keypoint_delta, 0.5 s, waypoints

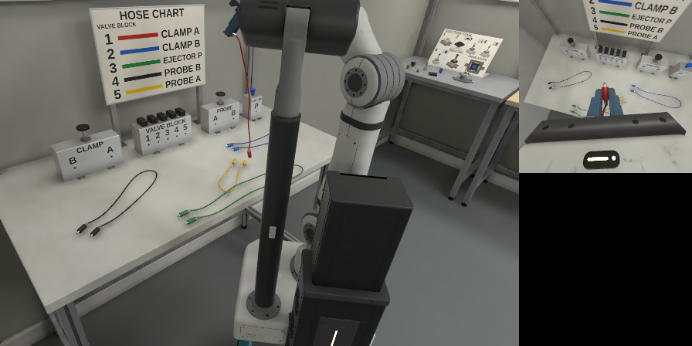R -65 176 983, -52 80 29, 47 -1 88, 12. Base. Camera 1513, 4 54 84, 100 -7 0

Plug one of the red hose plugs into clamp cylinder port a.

R500500500505500511494500490 B500500500
